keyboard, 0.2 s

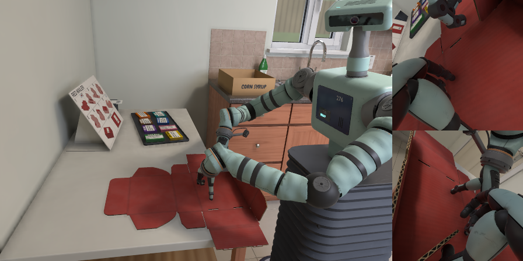R 114 506 932, -5 99 -13, -37 -14 -92, 29, tips 13 11 91, 13 68 91, 5 36 63. L 54 549 843, -1 100 1, 41 1 -91, 64, tips 12 13 102, 13 -89 103, 5 -36 62. Base. Camera 1359, 2 36 93, 100 -5 0

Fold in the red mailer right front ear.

R> d26 f12 s21 q6 x1 L> x15
